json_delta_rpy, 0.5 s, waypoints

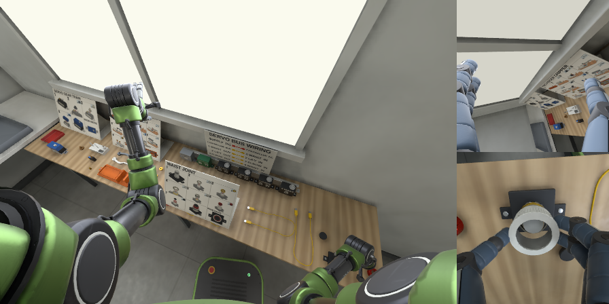R 233 -527 818, 0 1 -100, 23 97 1, 48, tips 0 -33 145, 12 32 147, -12 32 147. L 695 444 1285, 86 31 -41, -38 -14 -91, 126, tips 0 75 145, 12 -74 147, -12 -74 147. Base. Camera 106 8 1781, 59 6 -81, 11 -99 0

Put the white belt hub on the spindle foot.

{"right": {"position": {"x": -0.4, "y": 0.1, "z": -31.7}, "grip": 0.26, "thumb": {"thumb_x": 0.0, "thumb_y": 15.7, "thumb_z": -3.8}, "index": {"index_x": 0.0, "index_y": -15.1, "index_z": -3.0}, "middle": {"middle_x": 0.0, "middle_y": -13.0, "middle_z": -3.0}}, "left": {"position": {"x": 0.1, "y": -0.1, "z": 0.0}}}
